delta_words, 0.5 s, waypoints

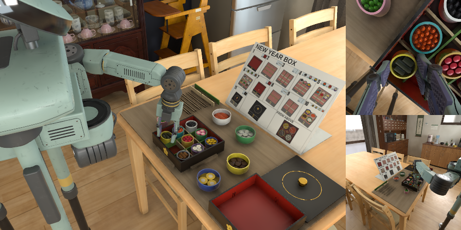R -47 749 878, -13 99 4, 95 14 -28, 45. Base. Camera 1523, -2 60 80, 100 3 0

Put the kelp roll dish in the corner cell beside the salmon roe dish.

R left 1 down 2 near 1 tipaway 0 close 8 B500500500
